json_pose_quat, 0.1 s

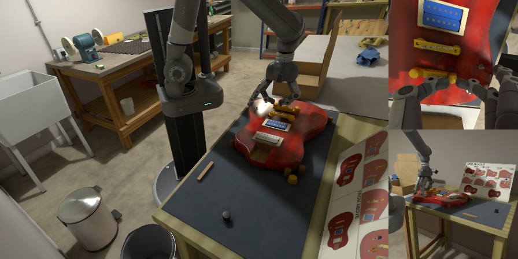R 309 342 931, 1 -7 -100, -65 -76 5, 12, tips 0 -20 158, 30 97 175, 0 15 161, -30 99 175. Base. Camera 995 -121 1386, -81 13 -58, 24 96 -11
{"arm": {"position": [0.309, 0.342, 0.931], "rotation": [0.033, 0.937, -0.348, 0.016], "gripper": 0.012, "thumb": [0.000, -0.020, 0.158], "index": [0.030, 0.097, 0.175], "middle": [0.000, 0.015, 0.161], "ring": [-0.030, 0.099, 0.175]}, "base": [0.000, 0.000, 0.000]}

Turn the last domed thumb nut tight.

{"arm": {"position": [0.310, 0.341, 0.931], "rotation": [0.034, 0.937, -0.348, 0.016], "gripper": 0.000, "thumb": [0.000, -0.018, 0.157], "middle": [0.000, 0.012, 0.159]}}
